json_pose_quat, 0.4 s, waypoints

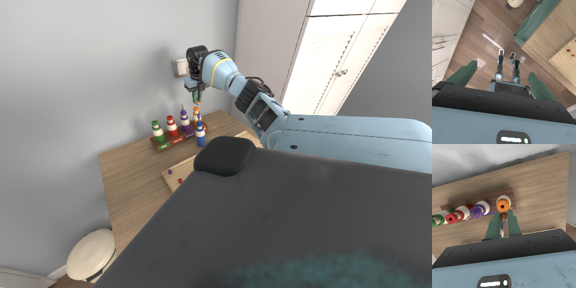R 533 -646 1076, 18 -9 -98, -41 -91 0, 16. L 341 132 1274, 0 0 -100, 0 -100 0, 110. Base. Head -60 42. Camera 91 -72 1421, 37 -64 -67, -87 -50 0
{"right": {"position": [0.533, -0.646, 1.076], "rotation": [0.023, 0.973, -0.208, 0.097], "gripper": 0.016}, "left": {"position": [0.341, 0.132, 1.274], "rotation": [0.000, -1.000, -0.001, 0.000], "gripper": 0.110}, "base": [0.000, 0.000, 0.000], "head": [-1.049, 0.732]}

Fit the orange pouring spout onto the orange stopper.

{"right": {"position": [0.546, -0.649, 1.083], "rotation": [0.028, 0.973, -0.208, 0.101], "gripper": 0.000}}
